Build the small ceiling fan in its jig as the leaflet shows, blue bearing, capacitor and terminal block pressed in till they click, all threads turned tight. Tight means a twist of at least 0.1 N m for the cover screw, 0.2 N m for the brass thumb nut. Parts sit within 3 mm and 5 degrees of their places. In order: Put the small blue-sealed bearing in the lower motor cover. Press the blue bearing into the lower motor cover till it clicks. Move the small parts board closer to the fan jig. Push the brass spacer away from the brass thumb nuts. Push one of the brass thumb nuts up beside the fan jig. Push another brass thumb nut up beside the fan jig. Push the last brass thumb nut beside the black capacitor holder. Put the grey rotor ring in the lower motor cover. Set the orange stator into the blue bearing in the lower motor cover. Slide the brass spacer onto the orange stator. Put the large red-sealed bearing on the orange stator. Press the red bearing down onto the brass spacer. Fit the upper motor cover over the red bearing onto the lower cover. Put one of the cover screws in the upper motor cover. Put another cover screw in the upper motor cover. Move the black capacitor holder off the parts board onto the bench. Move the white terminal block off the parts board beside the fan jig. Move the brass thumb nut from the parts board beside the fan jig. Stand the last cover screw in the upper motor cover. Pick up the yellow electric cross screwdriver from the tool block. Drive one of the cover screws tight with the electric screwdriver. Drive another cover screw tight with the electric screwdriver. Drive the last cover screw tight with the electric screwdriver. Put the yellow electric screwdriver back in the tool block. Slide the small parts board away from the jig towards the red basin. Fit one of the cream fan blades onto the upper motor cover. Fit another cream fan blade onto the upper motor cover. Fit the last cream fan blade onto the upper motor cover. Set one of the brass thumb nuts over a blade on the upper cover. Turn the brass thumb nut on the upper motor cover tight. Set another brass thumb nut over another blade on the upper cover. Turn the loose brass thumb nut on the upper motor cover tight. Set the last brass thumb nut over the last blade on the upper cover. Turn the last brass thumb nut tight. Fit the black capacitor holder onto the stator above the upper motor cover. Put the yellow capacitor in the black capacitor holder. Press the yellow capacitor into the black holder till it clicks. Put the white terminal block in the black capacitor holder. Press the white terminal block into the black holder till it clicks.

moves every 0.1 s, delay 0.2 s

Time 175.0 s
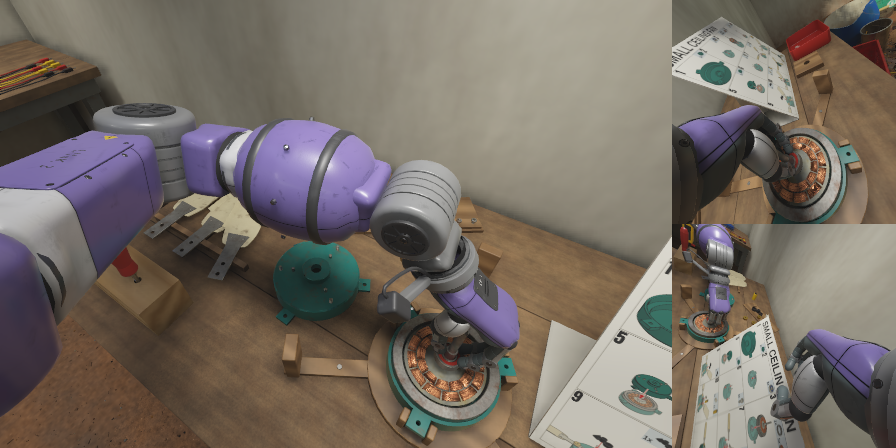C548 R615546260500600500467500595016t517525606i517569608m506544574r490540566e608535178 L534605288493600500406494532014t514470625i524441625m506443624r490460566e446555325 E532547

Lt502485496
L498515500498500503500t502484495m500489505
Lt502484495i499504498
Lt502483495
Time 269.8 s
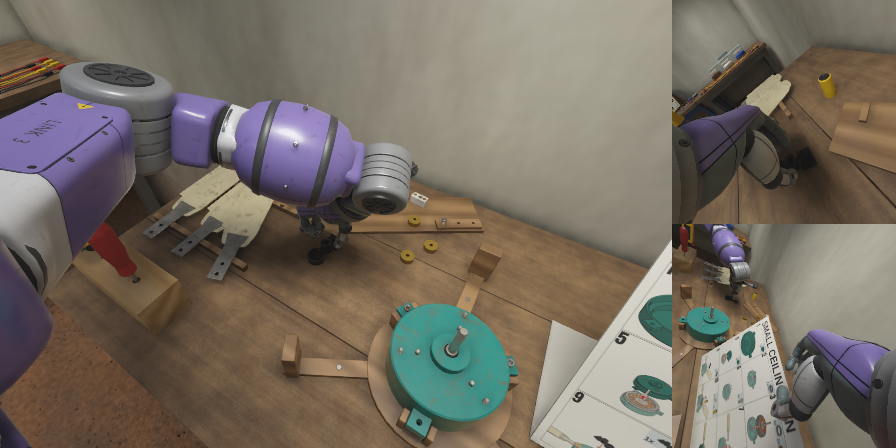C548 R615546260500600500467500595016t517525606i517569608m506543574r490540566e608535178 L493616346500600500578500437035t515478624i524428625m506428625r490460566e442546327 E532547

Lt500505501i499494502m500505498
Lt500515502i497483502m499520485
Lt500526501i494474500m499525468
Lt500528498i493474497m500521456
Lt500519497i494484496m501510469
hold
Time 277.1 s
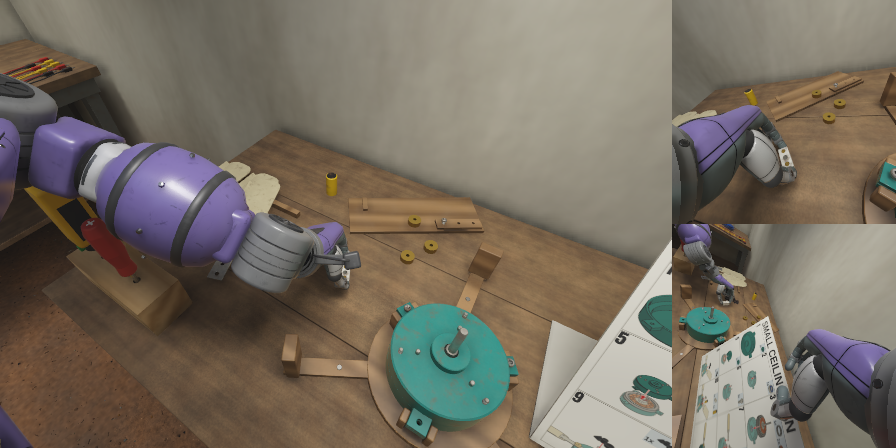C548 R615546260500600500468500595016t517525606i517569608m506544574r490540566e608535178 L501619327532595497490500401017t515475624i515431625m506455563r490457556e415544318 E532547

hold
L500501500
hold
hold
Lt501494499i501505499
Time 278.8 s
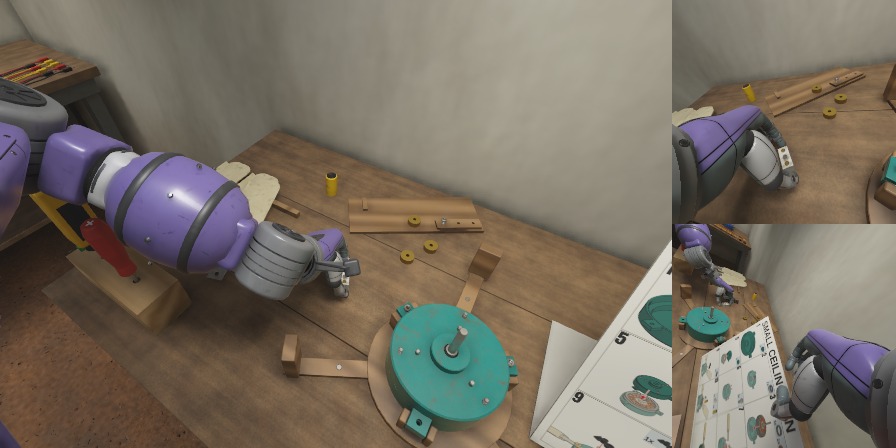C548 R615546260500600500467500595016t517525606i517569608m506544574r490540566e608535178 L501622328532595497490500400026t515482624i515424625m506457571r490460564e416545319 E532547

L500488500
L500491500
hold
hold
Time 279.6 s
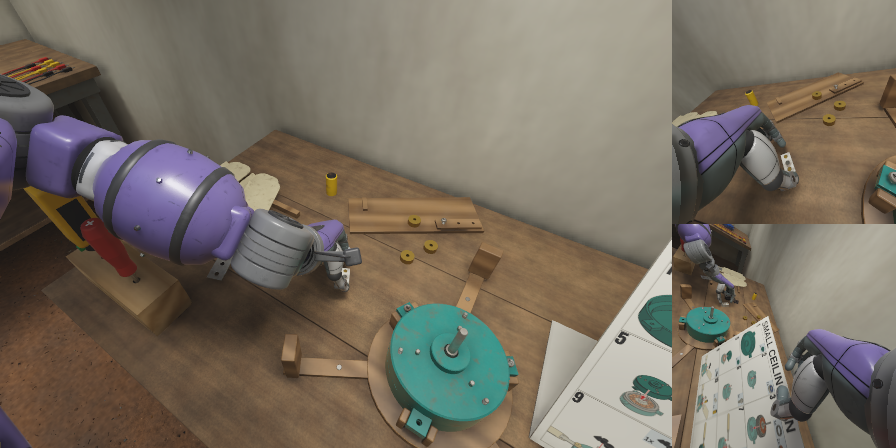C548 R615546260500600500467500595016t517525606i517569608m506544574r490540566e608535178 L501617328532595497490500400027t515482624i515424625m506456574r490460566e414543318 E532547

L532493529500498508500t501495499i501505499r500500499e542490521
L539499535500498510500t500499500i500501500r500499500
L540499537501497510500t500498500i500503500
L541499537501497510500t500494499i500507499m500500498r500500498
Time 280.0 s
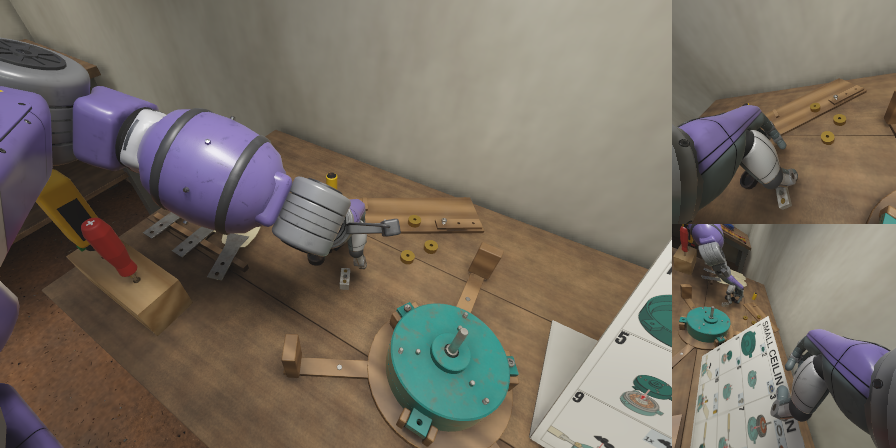C548 R615546260500600500468500595016t517525606i517569608m506544574r490540566e608535178 L510612336524597498492500400019t515477624i515429625m506457574r490460566e424540323 E532547

L540500536501497510500t500501500i500500501m500500501r501500500e556496508
L540500536501497510500i500498500m500500501r500500501e556496504
L537500534501498509500t500504501e553498500
L528500526501498507500
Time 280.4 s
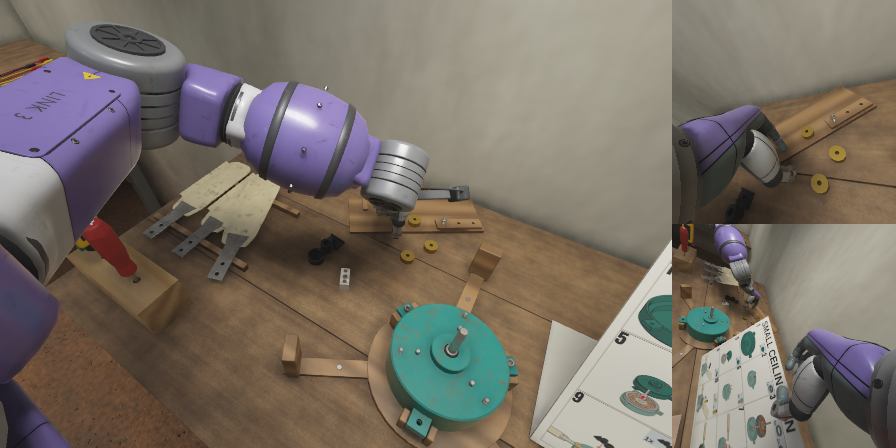C548 R615546260500600500468500595016t517525606i517569608m506544574r490540566e608535178 L527612351509600499496500400016t515475624i515431625m506457573r490460565e447539328 E532547

L519499518501499504500i500499500
L509500509
hold
hold
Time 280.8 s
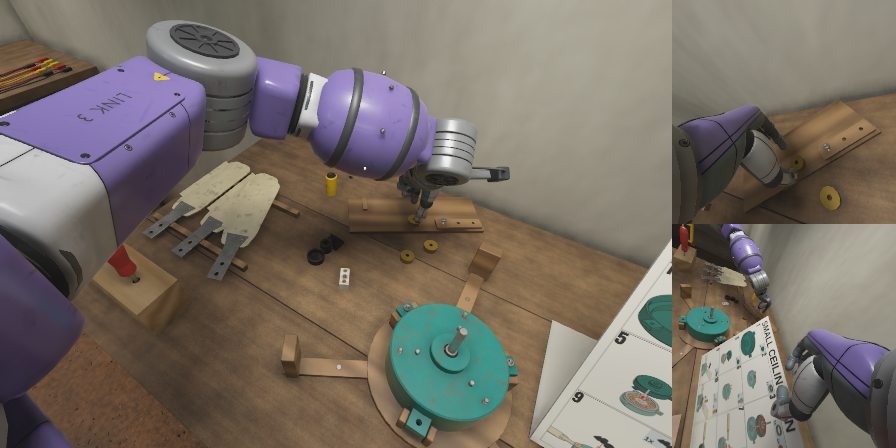C548 R615546260500600500468500595016t517525606i517569608m506543574r490540566e608535178 L537612361500600500498500400020t515478624i515429625m506457574r490459566e465538327 E532547

hold
hold
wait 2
L499507500
L499514501500499501500
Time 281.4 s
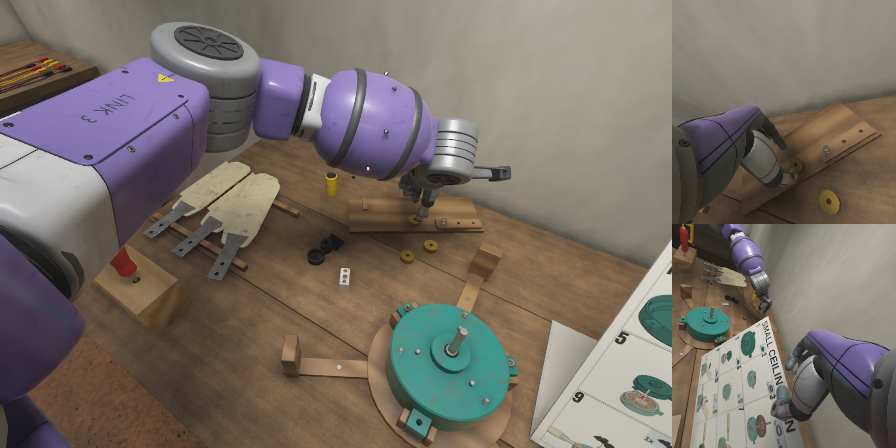C548 R615546260500600500467500595016t517525606i517569608m506544574r490540566e608535178 L538612361501600500498500400020t515478624i515429625m506457574r490459566e466539327 E532547

L500517501
L500516500
L500512499
L500509500
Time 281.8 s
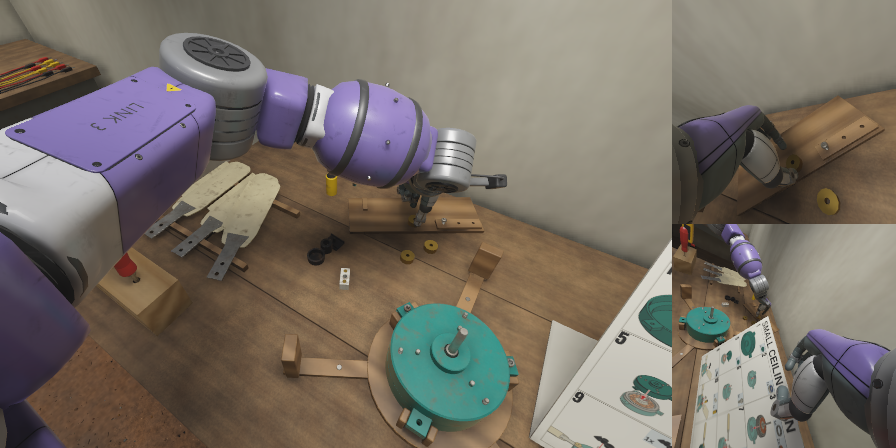C548 R615546260500600500468500595016t517525606i517569608m506544574r490540566e608535178 L537617361500600500499500400020t515478624i515429625m506457574r490459566e467541326 E532547

hold
L500502500
Lt500497500i500501500
Lt500494500i500507500
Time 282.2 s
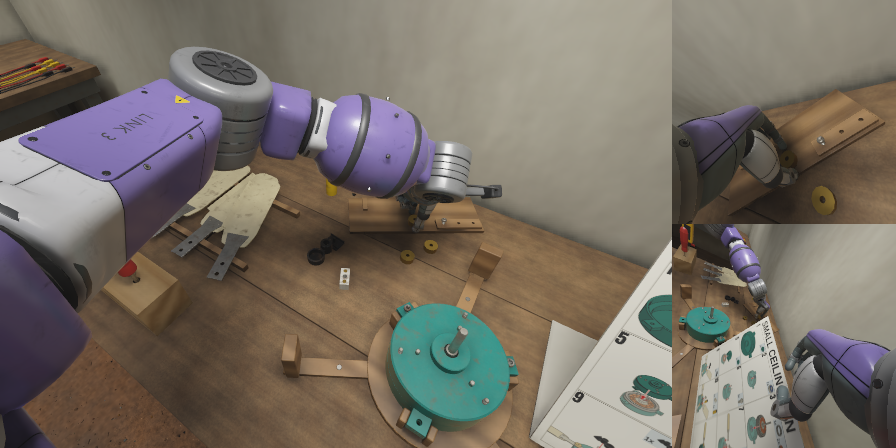C548 R615546260500600500468500595016t517525606i517569608m506544574r490540566e608535178 L537620361500600500499500400020t515478624i515429625m506457574r490459566e467544326 E532547

L500501500i500510500
Lt500499500i500507500
Lt500493499m500500499r500500499
Lt501488498i501507498m500500497r500500497
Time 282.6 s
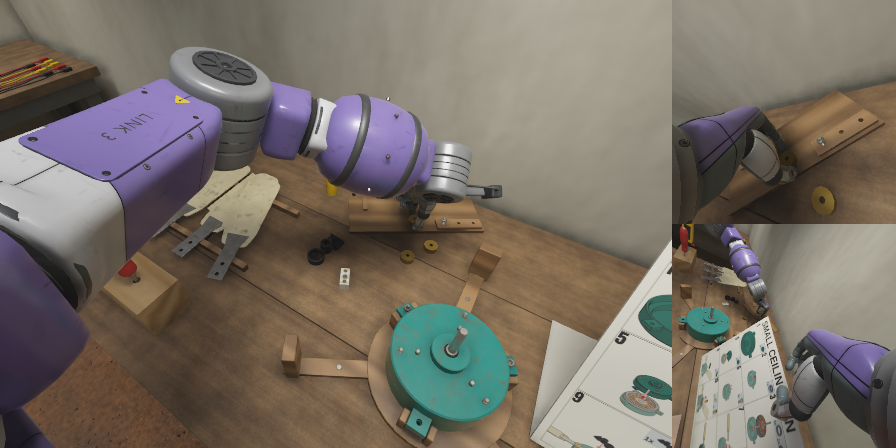C548 R615546260500600500467500595016t517525606i517569608m506544574r490540566e608535178 L537620362500600501499501400014t515474625i515434626m506457574r490459566e467544326 E532547

Lt501486497i502509497
Lt501486497i501510497m500500497r500500497
Li501510497m500500497r500500497
Lm500500497
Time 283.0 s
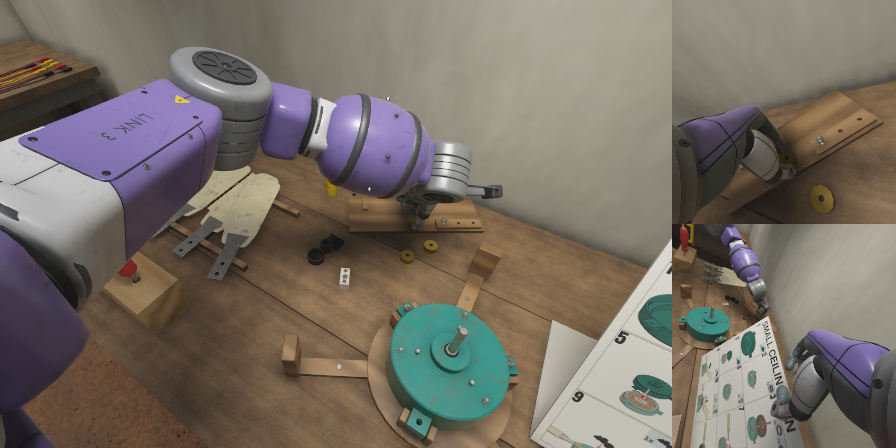C548 R615546260500600500467500595016t517525606i517569608m506544574r490540566e608535178 L537620361500600500499500400011t515472625i516436625m507456572r490459564e467544326 E532547

Lm500500497r500500497
L499501501m500500497
L499497501m500500497r500499497
L498491500e498492501
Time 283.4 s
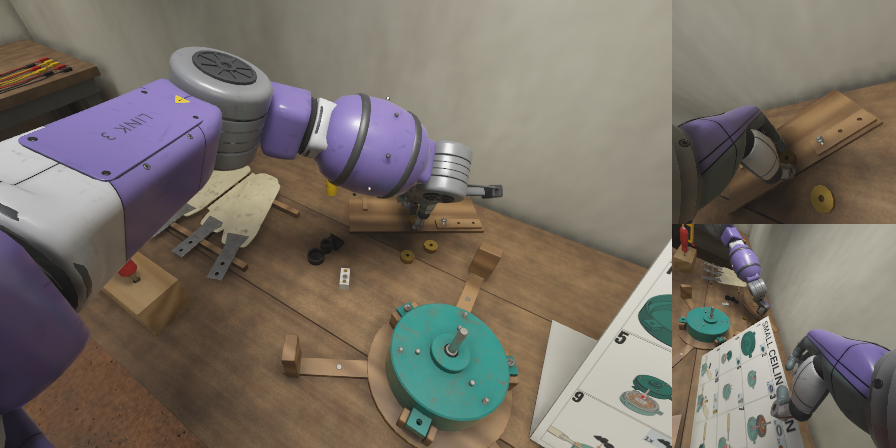C548 R615546260500600500467500595016t517525606i517569608m506543574r490540566e608535178 L538620361500600500499500400011t515471625i515436625m507456568r490459560e467544326 E532547

L495485494m500500497r500499497e491487502
L488484485e484487504
L477493473e475493504
L468503463m500499499r500499499e470498503
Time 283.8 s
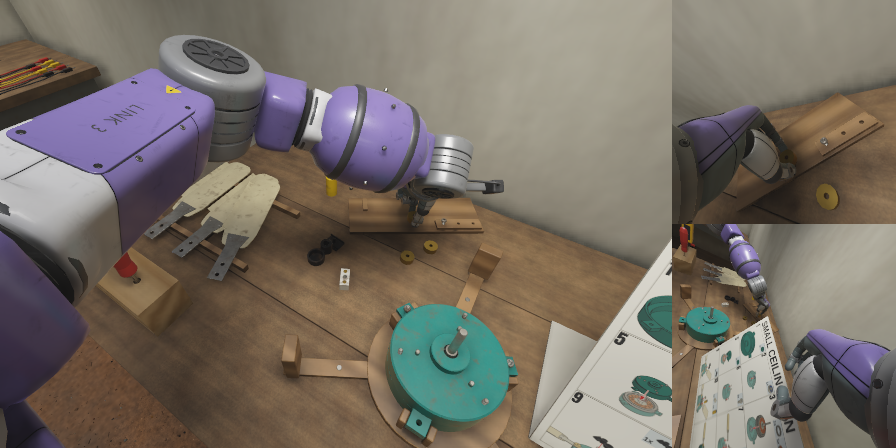C548 R615546260500600500467500595016t517525606i517569608m506544574r490540566e608535178 L536617360500600500499500400010t515471625i515435625m507456564r490458557e466541327 E532547

L466507460e471501501
L467509460e473503500
L474506469e479502500
L482506479
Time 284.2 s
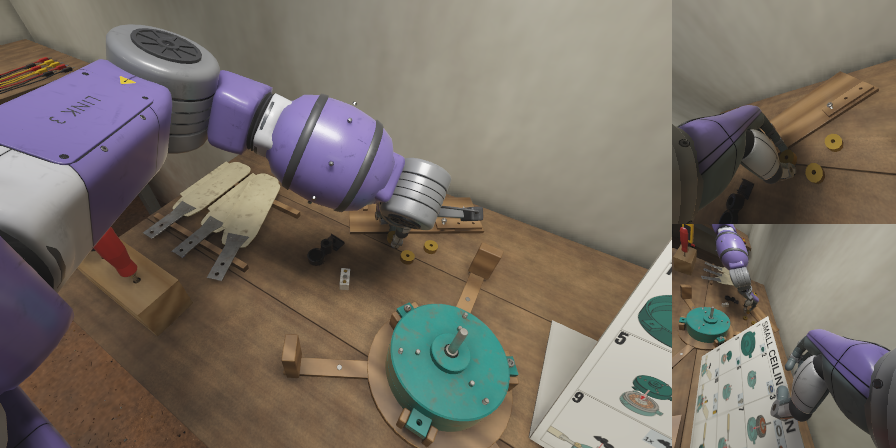C548 R615546260500600500467500595016t517525606i517569608m506544574r490540566e608535178 L523617345500600501499501400010t515471625i515435625m507455563r490457556e455540328 E532547

L490508489
L497510496
L500511499
L501508500
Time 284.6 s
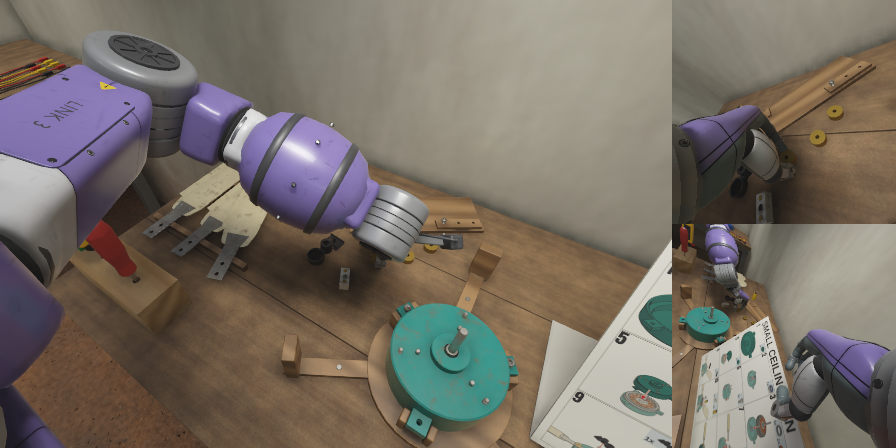C548 R615545260500600500468500595016t517525606i517569608m506543574r490540566e608535178 L516620337500600501499501400010t515471625i515435625m507455563r490457556e449541328 E532547

L500505500
hold
hold
L500502501
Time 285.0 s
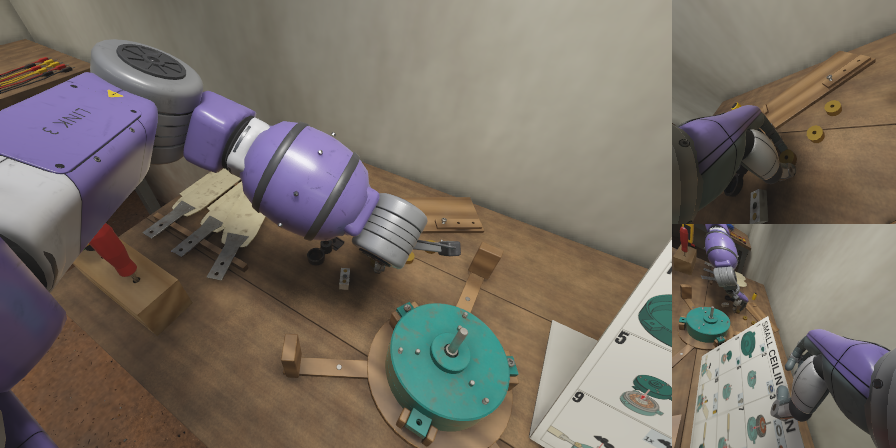C548 R615545260500600500467500595016t517525606i517569608m506544574r490540566e608535178 L516622337500600500499500400010t515470625i515435625m507455563r490457556e449543328 E532547

Lt500491497i501508498
Lt500497499i500503499
Lt500501500i500499500
Lt500501500i500499500
Lt500502500i500498500
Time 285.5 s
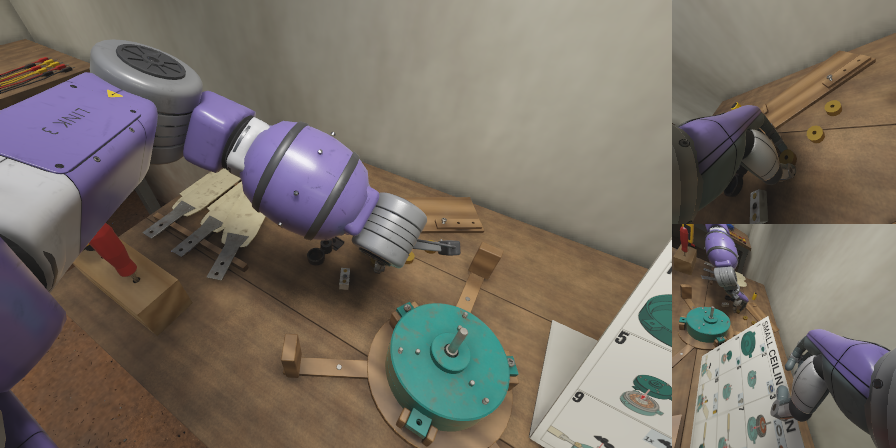C548 R615546260500600500467500595016t517525606i517569608m506543574r490540566e608535178 L516622337500600500499500400011t515471624i515434625m507455563r490457556e449543328 E532547

Lt500503500i500498500
Lt500507500i500495500m500500502r500501502
Lt500508500i500494500m500501506r500501505
Lt500508500i500494500r500503506
Lt500506500i500495500m500500506r500502506
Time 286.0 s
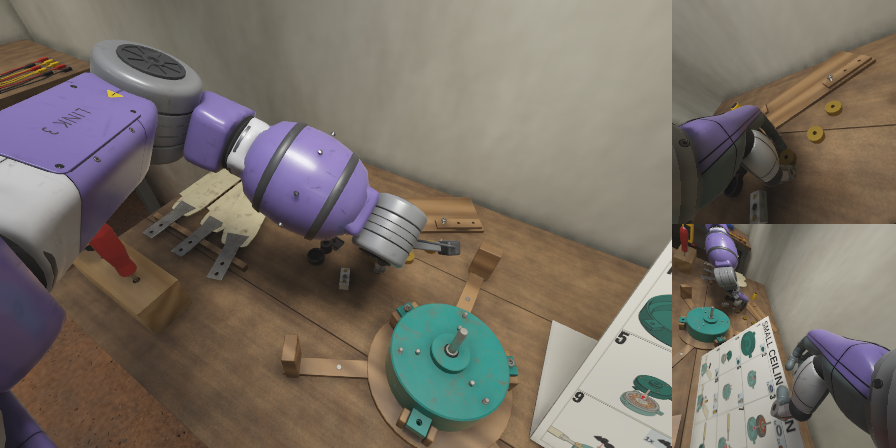C548 R615545260500600500467500595016t517525606i517569608m506544574r490540566e608535178 L516622337500600500499500400016t515474624i515430625m507455564r490458557e449543328 E532547

L500501499m499500506r500501505
L500496499t500500501i500499500r500500504
L500491500t501494500i501505500m500500502r500500502
L500488501t501488499i501511499m500500497r500499498
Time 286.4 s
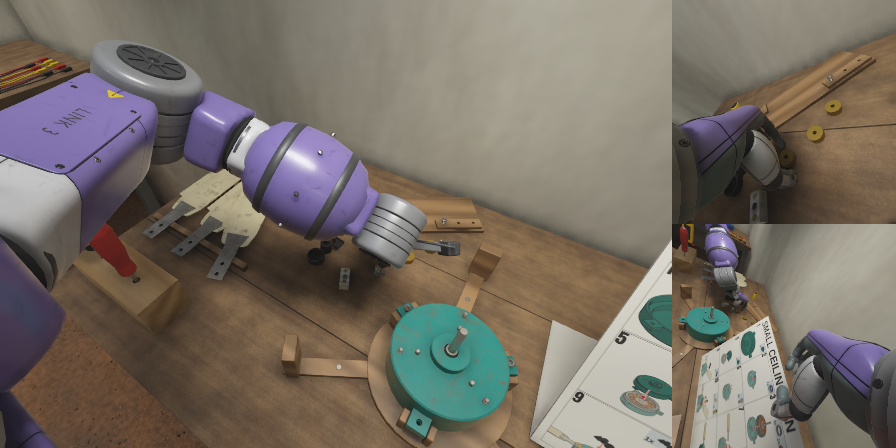C548 R615545260500600500467500595016t517525606i517569608m506544574r490540566e608535178 L516622337500600500499500400024t515480624i515425625m506456572r490460564e449543328 E532547

L500489500t501488498i501512499r500500497
L500493500t499502500i499499500m500500502r500500501
Lt499508501i499495501m500500502
Li499494501m500500502
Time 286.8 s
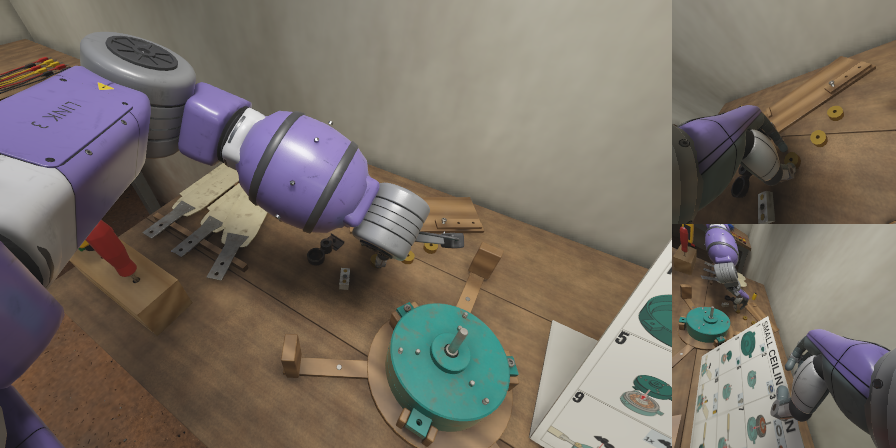C548 R615545260500600500467500595016t517525606i517569608m506544574r490540566e608535178 L516618337500600500499500400008t516469623i516435624m506456570r490460563e448541328 E532547

Lm500500501
L500499500t500497500i500502500
L502492501t500494500i500505500m500500501e502494500
L506486504e503489501
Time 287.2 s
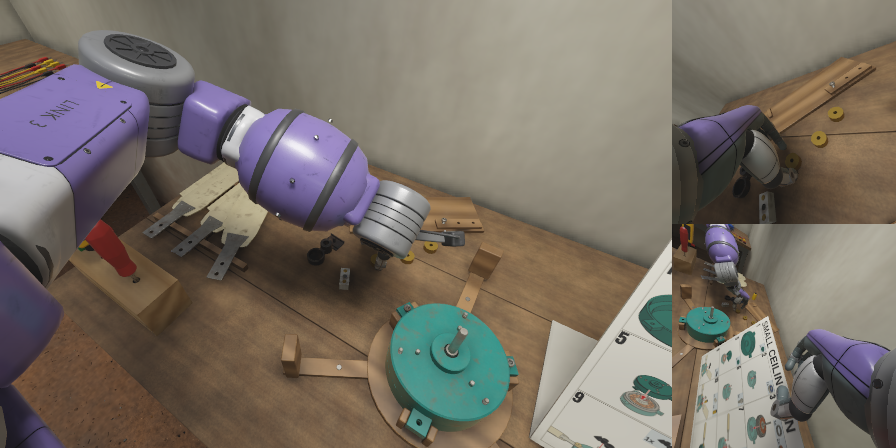C548 R615545260500600500467500595016t517525606i517569608m506544574r490540566e608535178 L516618337500600500499500400020t515478624i515429625m506457573r490460566e448541328 E532547

L517485511501500500500t501500500i500501500e514491501
L528490518501500500500t501496499i501505499m500500499r500500499e523495501
L537492523501500500500t500499500i500502500m500500501r501500500e530498500
L540495526501500500500t500497500i500503500m500499500e535500498
